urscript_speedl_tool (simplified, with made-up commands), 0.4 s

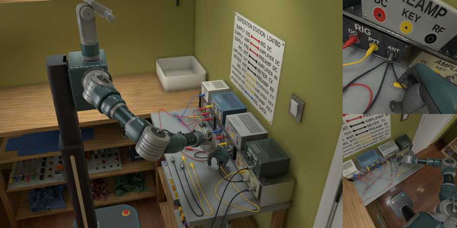R 198 1012 1250, -13 97 22, 99 11 9, 31, tips 16 15 125, 16 78 126, 6 44 72, -10 40 64, -21 39 58. Base. Camera 1031, -1 51 86, 100 1 0

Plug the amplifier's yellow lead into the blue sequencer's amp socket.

speedl(in_tool([0.000, 0.010, 0.001, -0.06, 0.05, 0.00]), a=5)
rq_move(196)
set_thumb([-0.002, -0.061, -0.006])
set_index([-0.004, 0.053, -0.018])
set_middle([0.000, 0.000, 0.008])
set_ring([0.000, 0.000, 0.009])
set_little([0.000, 0.001, 0.007])
set_base([0.000, 0.000, 0.000])
